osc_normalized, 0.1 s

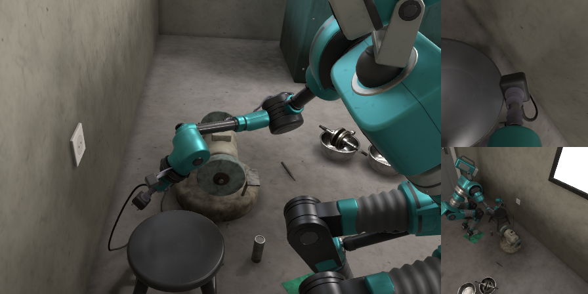R 561 -181 382, 62 5 -78, 74 -35 57, 0. Camera 440 532 1062, -6 -81 -58, -100 3 7

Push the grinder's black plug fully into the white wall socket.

[0.034, -0.037, 0.022, 0.063, -0.063, -0.076, 1.00]
